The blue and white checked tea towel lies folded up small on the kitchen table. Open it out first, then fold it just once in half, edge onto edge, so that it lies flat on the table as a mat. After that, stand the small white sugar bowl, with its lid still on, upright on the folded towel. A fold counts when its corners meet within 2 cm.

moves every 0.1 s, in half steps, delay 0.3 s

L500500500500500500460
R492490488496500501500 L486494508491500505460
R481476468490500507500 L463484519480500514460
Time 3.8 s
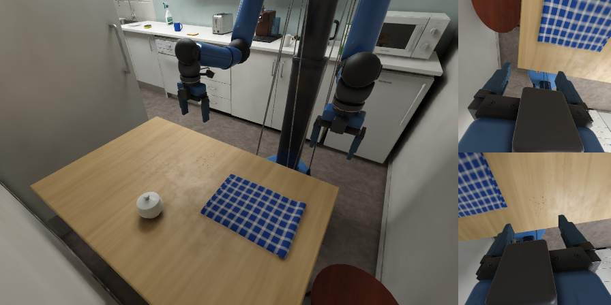C540 R469602427500600500417500555094e512560492 L577599369500600500416500555094e611564438

R469460450481500512500 L440474530478500515460
R459448434476500515500 L420466540483498511468
R448440422473500518500 L405462546487498507500
R444438415471498519500 L398460547488500508500
R444438412471498519500 L396460547493500507500
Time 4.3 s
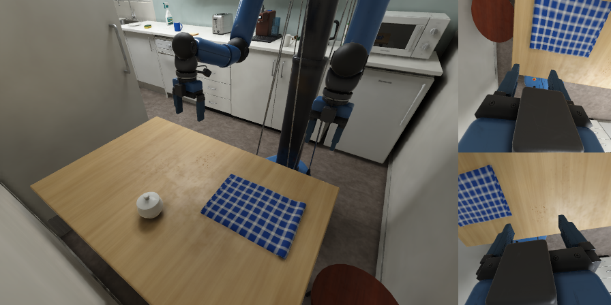C540 R464596418493599490417500555094e511558490 L567594374492599487416500555055e611566444

R447436412470500520500 L395460550497498503500
R447434412468500519500 L397460548496498504500
R447434415468500519500 L400460548491500505500
R450438421471500519500 L407462547493500504500
R455446430475498518500 L415464542
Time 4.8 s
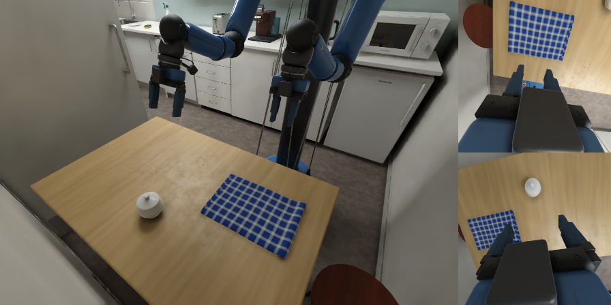C540 R450579395476590464416500555094e505550481 L539584387487597479415500553044e601564446

R462456440478498515500 L428470535500498503500
R469464450481500512500 L441476528498498504500
R481476468487500507500 L461484517497500503500
R495488489
L500498503
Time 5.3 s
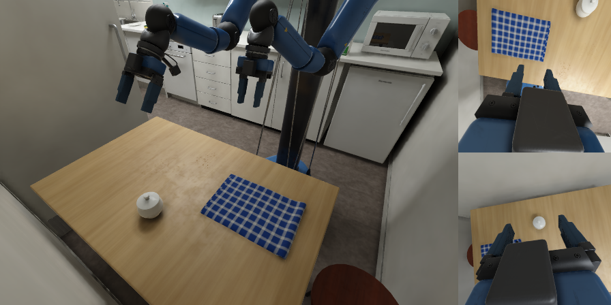C540 R437564375464575444416500554094e500541473 L515574399485596475415500552044e586558447

R503498500
hold
R500500500
hold
R499504501 L500504500
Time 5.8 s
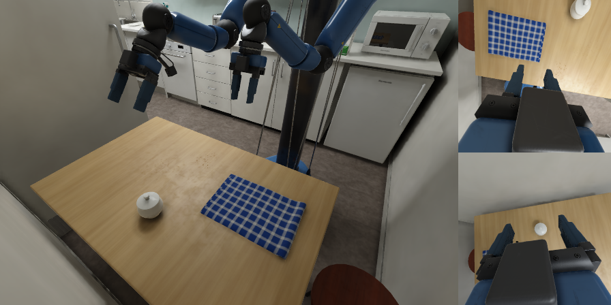C540 R436562372463572441416500554094e499539472 L512573400484595474415500552044e583557448

R500510500e500512500 L500512500e501512501
R501518501e500522500 L500520500e500522500
R501526501e501530499 L500526500e500530500
R500532500e500534500 L500530500e500534500
R500540500e500540500 L500538500e501540501
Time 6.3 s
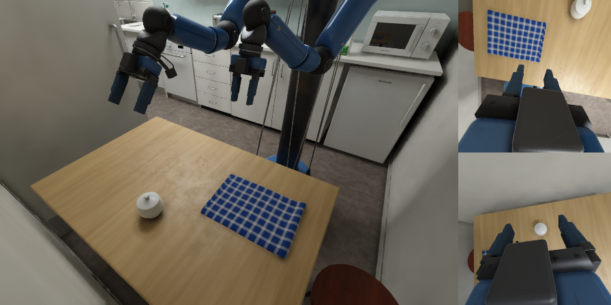C540 R435564372463572441416500554094e499540472 L512575400484595474415500552044e583558448

R500546500e500542500 L500546500e504544502
R500552500e501544501 L501552501e506546503
R500548500e501544501 L501548501e504544502
R501540501e500542500 L500540500e500542500
R501540501e500542500 L500540500e500542500
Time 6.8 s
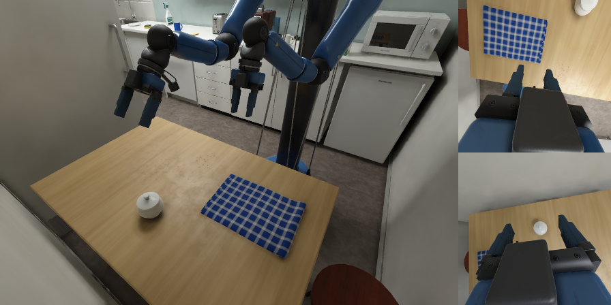C540 R435575372463572441416500554094e499550472 L512586400484595474415500552044e583568448

R500542500e500542500 L500542500e503542500
R500538500e500540500 L500538500e500542500
R500538500e500540500 L500538500e500542500
R500540500e500542500 L500540500e501542501
R500540500e500542500 L500540500e500542500
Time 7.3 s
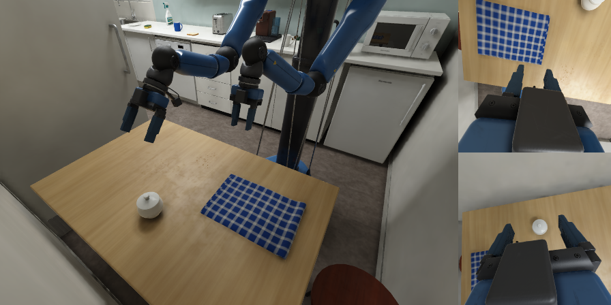C540 R435587372463572441416500554094e499562472 L512598400484595474415500552044e584579448

R501540501e500542500 L500540500e501542501
R501540501e500542500 L500540500e501542501
R500542500e500542500 L501542501e503542500
R500540500e500542500 L501540501e501542501
R500540500e500542500 L500542500e501542501
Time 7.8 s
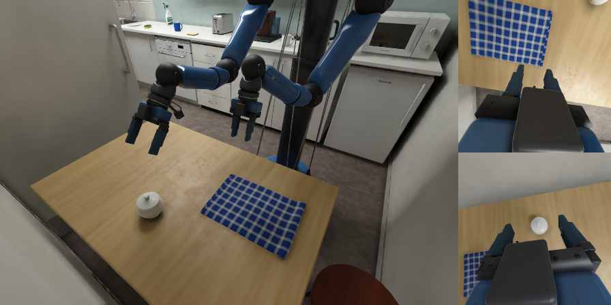C540 R435597372463572441416500554094e499573472 L512608400484595474415500552044e583591448

R500540500e500542500 L500540500e500542500
R500542500e500542500 L500542500e500542500
R501538501e500542500 L500538500e500542500
R501540501e500542500 L500540500e500542500
R500542500e500542500 L500542500e501542501
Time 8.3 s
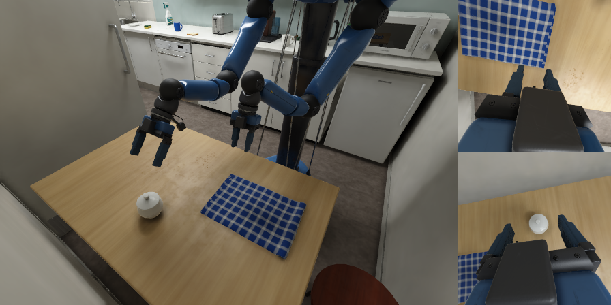C540 R435610372463572441416500554094e499585472 L512621400484595474415500552044e584603448

R500542500e500542500 L500542500e503542500
R500540500e500542500 L501540501e501542501
R500540500e500542500 L501538501e500542500
R500540500e500542500 L500540500e500542500
R501540501e500542500 L500542500e500542500
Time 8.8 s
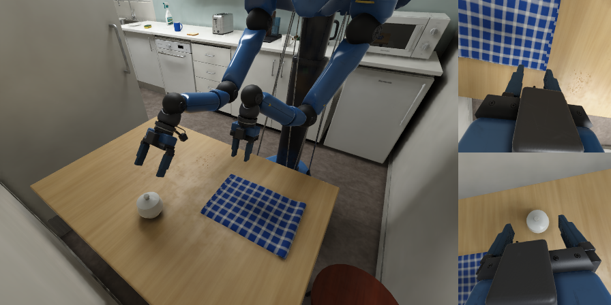C540 R435621372463572441416500554094e499596472 L512633400484595474415500552044e584614448

R501540501e500542500 L500540500e501542501
R500540500e500542500 L500540500e501542501
R500540500e500542500 L500540500e500542500
R500540500e500542500 L500540500e501542501
R500536500e500540500 L500536500e500540500
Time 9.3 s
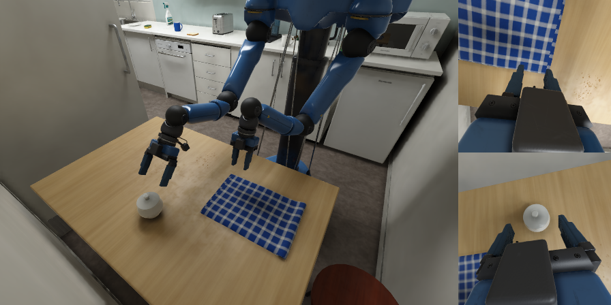C540 R435633372463572441416500554094e499608472 L512644400484595474415500552044e584626448

R500530500e500538497 L500530500e499538499
R500522500e500532497 L500524500e499532499
R500514500e500520500 L501516501e500520500
R500506500
hold
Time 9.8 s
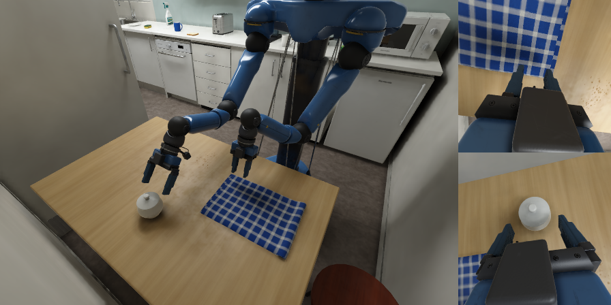C540 R435643372463572441416500554094e499619472 L512654400484595474415500552044e583637448

hold
L500502500
hold
hold
R497512494 L503514500499502501500
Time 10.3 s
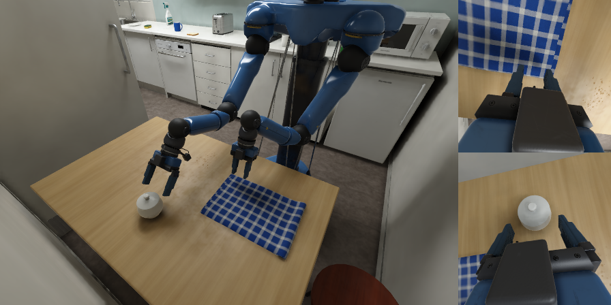C540 R435644372463572441416500554094e499622472 L512655400484595474415500552044e583639448

R490532484 L504536499
R482548473 L503542497500502500500
R477554464 L501530499
R477552464 L500516500
R480546470 L500506500
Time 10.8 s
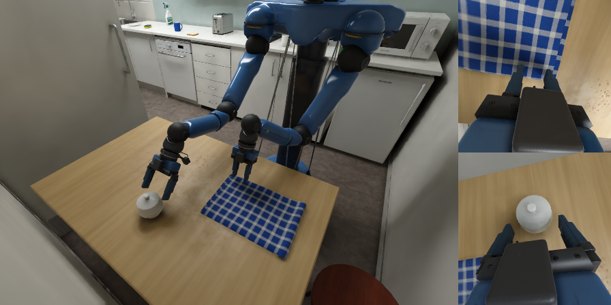C540 R434649370463572441416500554094e499620471 L513660400483595473415500553044e585640449

R486530480
hold
R499502499
hold
R500500500501502501460 L500504500500500500460
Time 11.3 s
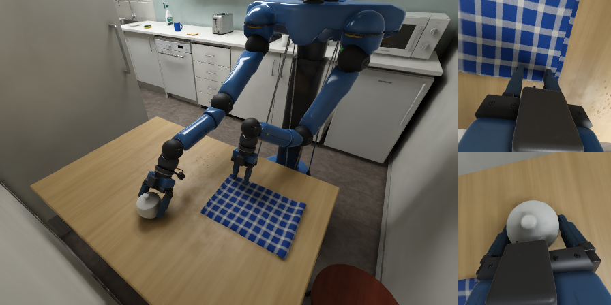C540 R429660362463572441416500554094e494607463 L513663400483595474416500554044e586641449

R500500500501502501460 L503504500500500500490
R501500499500500500460 L507504496500500500490
L512504492500500500490
R500498500500500500460 L514504492500500500490
R500498500500500500490 L513504493501500499490
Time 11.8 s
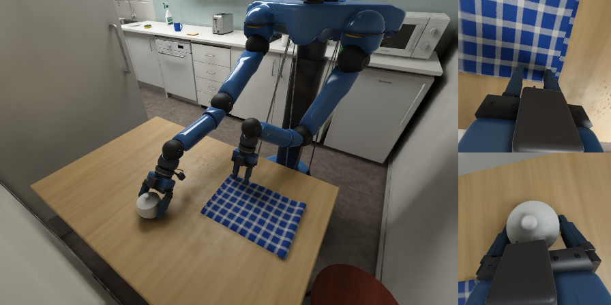C540 R429660362462572442416500554094e494606463 L513663400483595473416500554043e586641449

R499498499500500500490 L511504495501500499490
R499498499500500500490 L507504496500500500490
R500496500 L506504497
R497486506 L504504499500500500490
R493468513 L503504497500500500490
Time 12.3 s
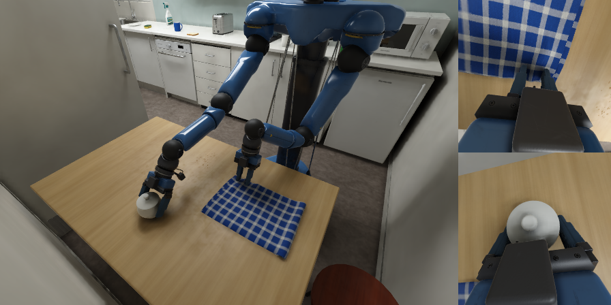C540 R429660362462572442416500554089e494606462 L516663398483595474416500554026e588642449

R479464536500506500500 L503490494499500501490
R460474568500512500500 L503468489497500503500
R445490593500516500500 L503442475494502506500
R435496606500518500500 L502422459493502510486
R434498610500520500500 L504436435
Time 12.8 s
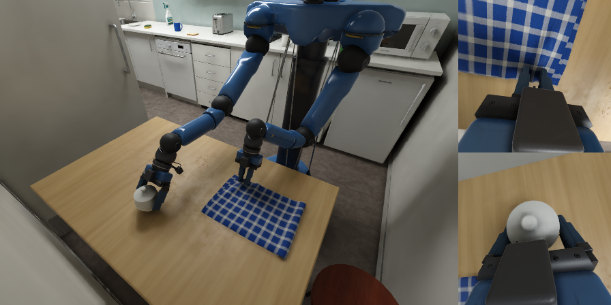C540 R425655368460572443418500557089e494611466 L517661397482595473416499554016e589642449

R434498610500520500500 L509472405500500500500
R438500606500518500500 L511502396503500494500
R439500599500516500500 L510516403504498493500
R447500589500516503500 L509520420504498493500
R454500579500514503500 L507518435503500494500
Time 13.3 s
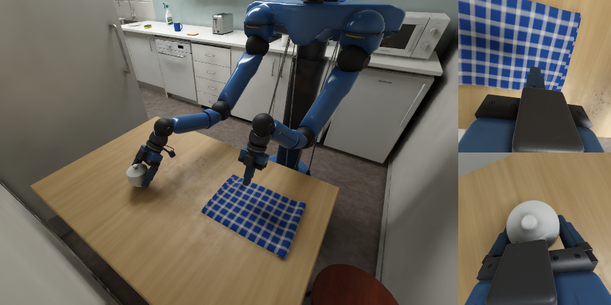C540 R408654397452572451429500570089e491624481 L518648379478593471416498555000e585637439

R462504564499512501500 L507512458
R470514550500508500500 L503504483500500500500
R482522531500506500500
R494524511
R500518503
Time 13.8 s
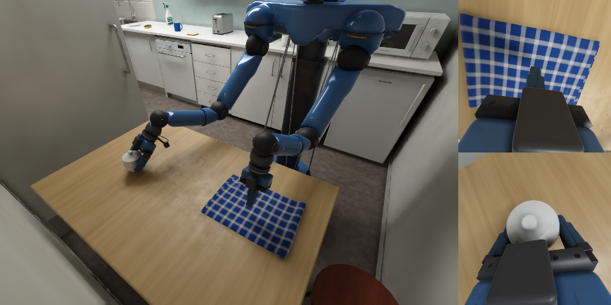C540 R395655418445572457438500579089e489630491 L520653361483595474416500554000e582629428

R503508500
hold
hold
R501498501500500500510 L500500503500500500540
R500500500 L500500508500500500540
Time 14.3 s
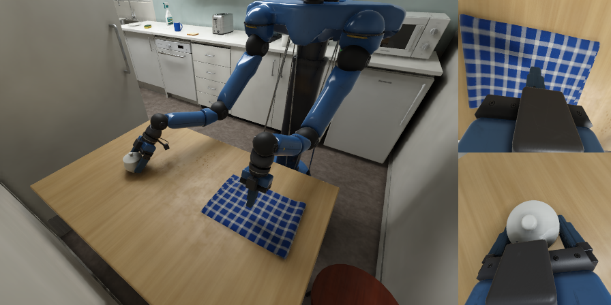C540 R394660421444572458440500580089e489631493 L520653361483595474416500554000e582629427

R500498500 L500498517500500500540
R501498501 L498498524500500500540
L499500528500498500529
L498500532
R503494503 L496500537
R514478512 L498500541
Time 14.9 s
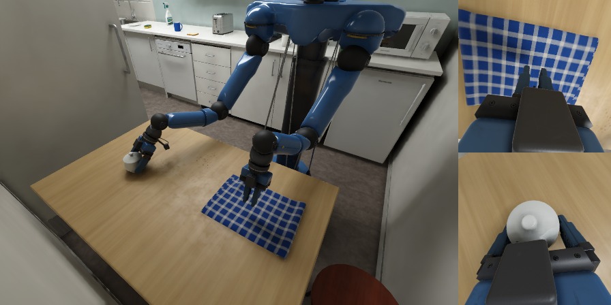C540 R394660421444572458440500580094e489631493 L519652364483595474416500554029e582631429

R525462520 L499500545
R536442526 L497498547
R540428531 L496500548
R536420526 L495502547
R535422522501498499500 L495504544
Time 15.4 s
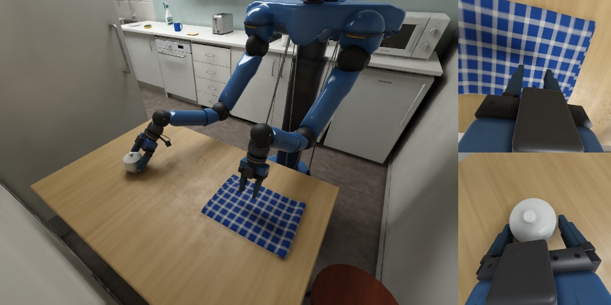C540 R397655423444572458440500580094e491633495 L519653375483595473416500554044e583634435

R559432518503494497500 L493504539
R587448516504490496500 L493504537
R609478510509486495500 L496504534
R620506504510482493500 L495504532
R623520502509482492500 L494506528
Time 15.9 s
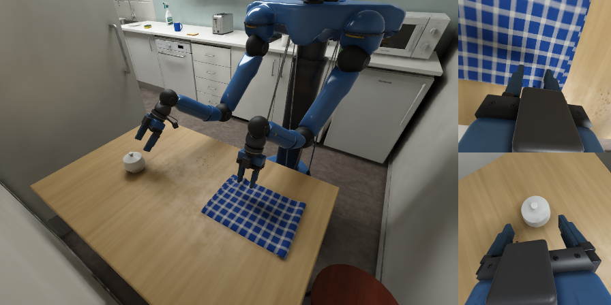C540 R409636430446572458438499579094e494636496 L517653387483595473416500554044e584638442

R622524500509482492500 L495506527
R622526500509482492500 L497506523
R622526500509482492500 L497504520
R613522500509482492500 L498500513
R602520500507484493500
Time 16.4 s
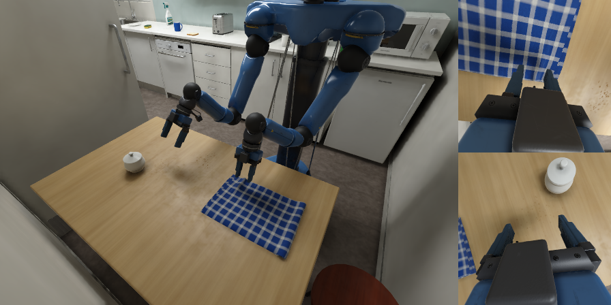C540 R440636432456578456427498568094e507643500 L516655395483595473416500554044e585640446

R585518499504486493500 L500500500
R568516499504488493500
R538508500
R514502500
hold
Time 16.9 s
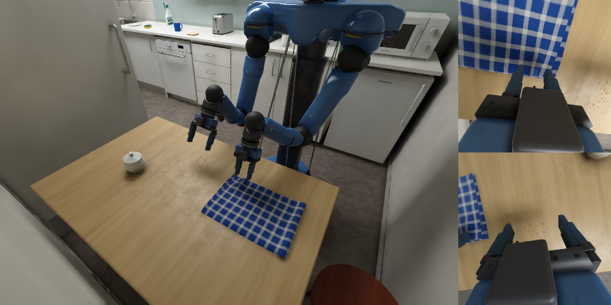C540 R469642432468584456417498556094e520649505 L515655398483595474416500554044e585640448

hold
L501522499
L501544499
L501540499
L500522500
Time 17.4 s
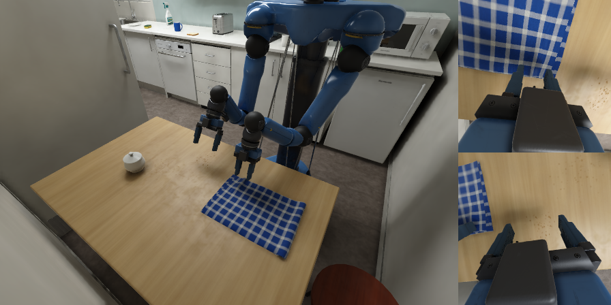C540 R474643432471585456416499554094e522649506 L515655398483595474416500554044e585640447

L500510500
hold
hold
hold
L503504497501502499490
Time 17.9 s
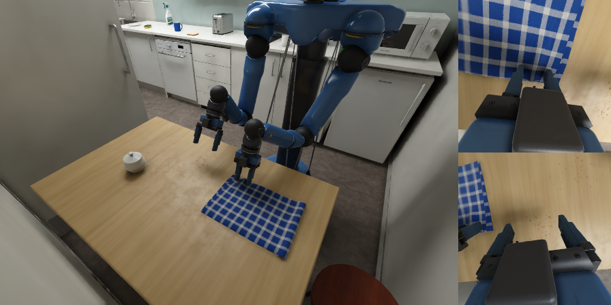C540 R474643432471585456416499554094e522649506 L515663398483595473416500554044e588642449

L507504496501502499490
L510504493500500500490
L511504495
L509504495500500500490
L507504496500500500490
L506504497500500500490
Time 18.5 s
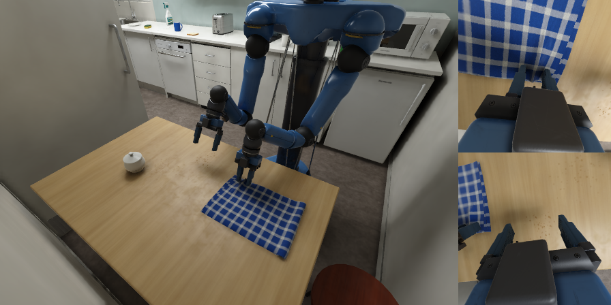C540 R474643432471585456416499554094e522649506 L516663397483595474416500554036e589642448

L506504497
L503504497500500497490
L501504499500500497490
L500504500500500500490
L500504500500500500493
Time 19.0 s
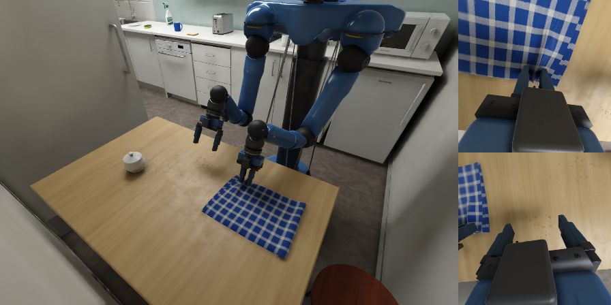C540 R474643432471585456416499554094e522649506 L518663396482595474416499554024e590643448

L500504500500500500495
hold
hold
hold
hold
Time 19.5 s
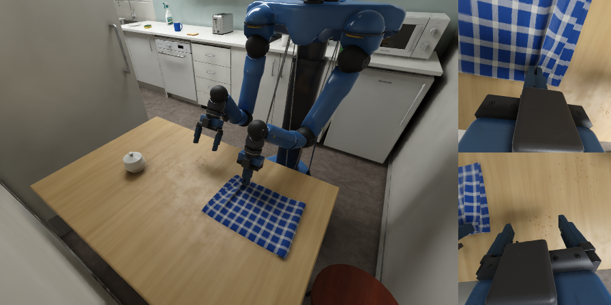C540 R474643432471585456416499554094e522649506 L518663396483595474416500554004e589643448

L502482493500500503490
L503456483498500507500
L505432468494502511500
L507424452494502511500
L509450422
L511486398502500496500
L510510397503500492500
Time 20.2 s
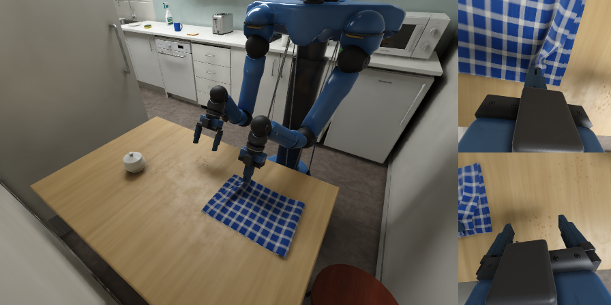C540 R474643432471585456416499554094e522649506 L519654392478593472416497555003e589642446

L509520408503498492500
L508520427502498493500
L506516442503498494500
L504508469
L502502490
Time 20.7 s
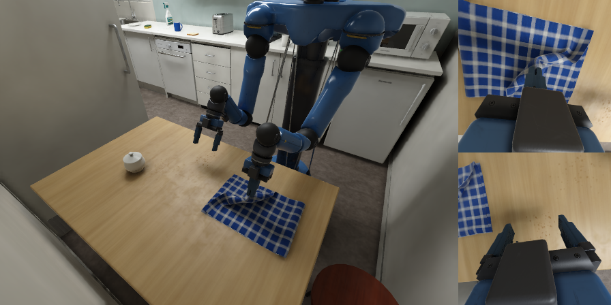C540 R474643432471585456416499554094e522649506 L521650368480594473416498555003e584633432

hold
hold
hold
hold
L499498501500500500540
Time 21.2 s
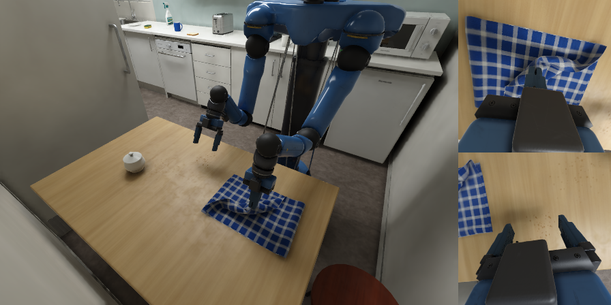C540 R474643432471585456416499554094e522649506 L522653360483595474416499554003e583630427

L499496501500500500540
L500492500500500500540
L500488500500500500540
L500476500500500500540
L500464503500500500529
L498460516
L495466535497500500500
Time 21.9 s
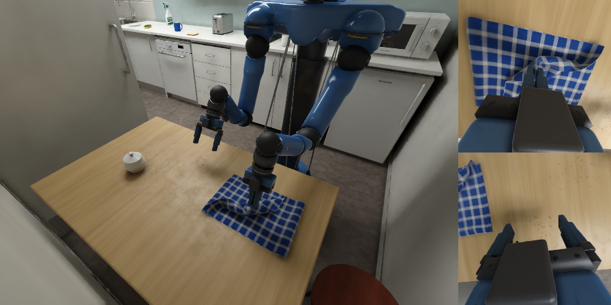C540 R474643432471585456416499554094e522649506 L522651360483595474416500554015e583629427

L486484569494500503500
L479502597491500505500
L477512613490500507500
L477518615490500507500
L479524603501502504500
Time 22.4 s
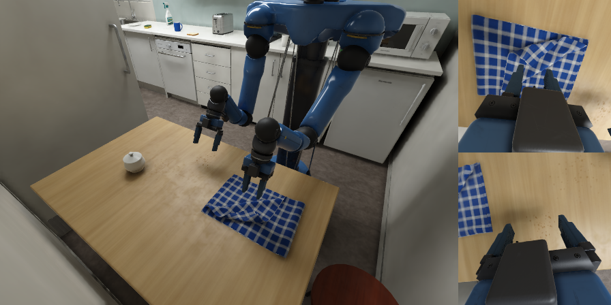C540 R474643432471585456416499554094e522649506 L520643368482594472416500554044e581630430

L481532584513504502500
L489544552514502495500
L497552523509498489500
L500534506504498490500
hold
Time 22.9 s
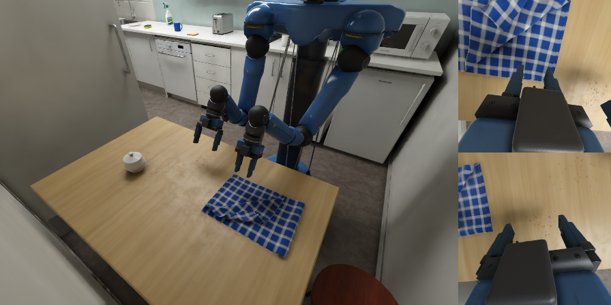C540 R474643432471585456416499554094e522649506 L514649396477593470416497555044e585640447

hold
L500498500
R500500500
L500512500
L503534500500502500500
L504542502
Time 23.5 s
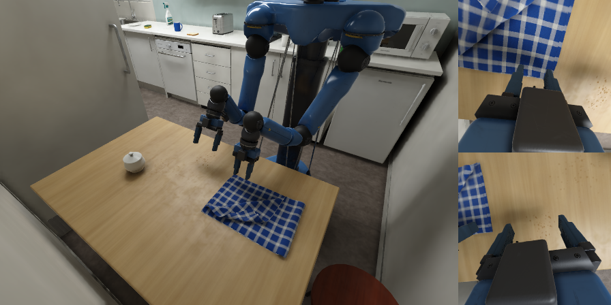C540 R474643432471585456416499554094e522649506 L514656399483595474416500554044e585640448

L504530502
L500514500
L500506500
hold
hold
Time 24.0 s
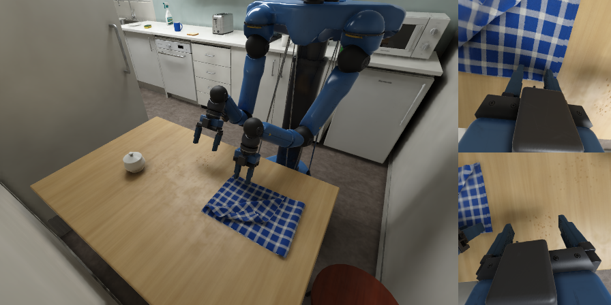C540 R474643432471585456416499554094e522649506 L514663400483595475416500555044e588642449

L504504496500500500490
L510504493500500500490
L514504492500500500490
L514504492
L512504492500500500490
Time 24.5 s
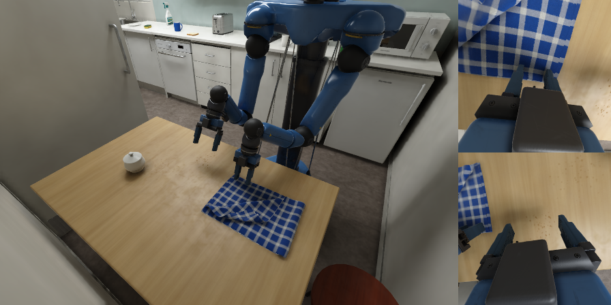C540 R474643432471585456416499554094e522649506 L515663399483595474416499555044e588642449

L509504495499500499490
L504504496499500499490
L503504497500500500490
L503504497500500500492
L501504499501500499493
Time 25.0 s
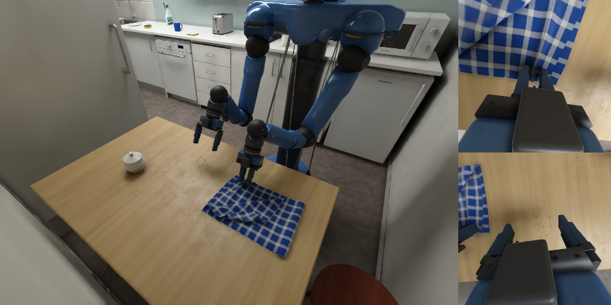C540 R474643432471585456416499554094e522649506 L518663398483595474416500555018e590643449

hold
L500504500500500500495
L501500499499498501500
L507480496498490507500
L513454493495480515500
